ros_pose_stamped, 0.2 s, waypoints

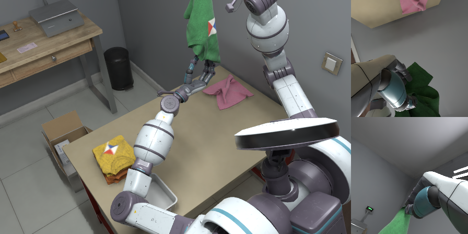R 720 -284 844, 89 -8 -44, 44 -4 90, 0, tips 20 46 154, 27 63 155, 6 59 153. L 727 -274 474, 21 -60 77, 20 80 56, 47, tips 21 -25 153, 30 -92 155, 6 -92 155. Base. Camera -140 536 1307, 57 -42 -70, -63 -77 -5
right_pose: {position: {x: 0.7201, y: -0.2841, z: 0.8437}, orientation: {x: 0.628, y: 0.573, z: 0.356, w: 0.389}}
right_gripper: {position: 0.0000}
right_thumb: {thumb_x: 0.0196, thumb_y: 0.0459, thumb_z: 0.1542}
right_index: {index_x: 0.0270, index_y: 0.0630, index_z: 0.1548}
right_middle: {middle_x: 0.0056, middle_y: 0.0585, middle_z: 0.1533}
left_pose: {position: {x: 0.7266, y: -0.2735, z: 0.4736}, orientation: {x: 0.309, y: 0.134, z: -0.063, w: 0.939}}
left_gripper: {position: 0.0467}
left_thumb: {thumb_x: 0.0214, thumb_y: -0.0245, thumb_z: 0.1531}
left_index: {index_x: 0.0297, index_y: -0.0918, index_z: 0.1546}
left_middle: {middle_x: 0.0059, middle_y: -0.0915, middle_z: 0.1548}
base: {forward: 0.0000, left: 0.0000, turn_left: 0.000}

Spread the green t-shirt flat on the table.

right_pose: {position: {x: 0.7200, y: -0.2835, z: 0.8438}, orientation: {x: 0.626, y: 0.574, z: 0.354, w: 0.391}}
right_thumb: {thumb_x: 0.0245, thumb_y: 0.0771, thumb_z: 0.1418}
right_index: {index_x: 0.0288, index_y: 0.0426, index_z: 0.1465}
right_middle: {middle_x: 0.0065, middle_y: 0.0521, middle_z: 0.1497}
left_pose: {position: {x: 0.7265, y: -0.2745, z: 0.4990}, orientation: {x: 0.310, y: 0.134, z: -0.063, w: 0.939}}
left_gripper: {position: 0.0465}
left_thumb: {thumb_x: 0.0214, thumb_y: -0.0247, thumb_z: 0.1535}
left_index: {index_x: 0.0297, index_y: -0.0920, index_z: 0.1546}
base: {forward: -0.0002, left: -0.0002, turn_left: 0.000}
